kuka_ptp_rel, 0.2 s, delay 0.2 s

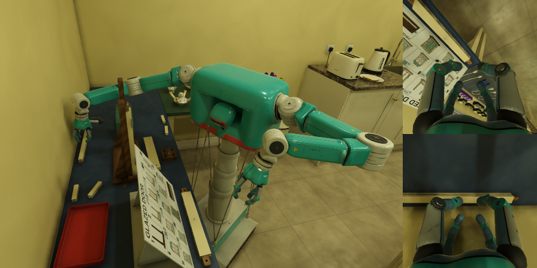R joints 40 63 -29 60 66 -83 -13, 511 -590 834, 10 -7 -99, 98 17 8, 38, tips 0 -26 123, 26 0 123, 0 26 123, -26 0 123. L joints 59 85 -50 129 86 -74 32, 410 301 987, 29 -15 -95, -83 45 -33, 42, tips 0 27 123, 27 0 123, 0 -28 123, -28 0 123. Torso joints 433. Base. Camera 957 508 1585, -67 -50 -55, -63 77 7

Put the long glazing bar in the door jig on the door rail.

R: PTP_REL {A1 0.45, A2 -2.27, A3 -0.89, A4 -3.83, A5 -1.40, A6 2.44, A7 -1.48}
R: GRIP(38.4)
L: GRIP(41.7)
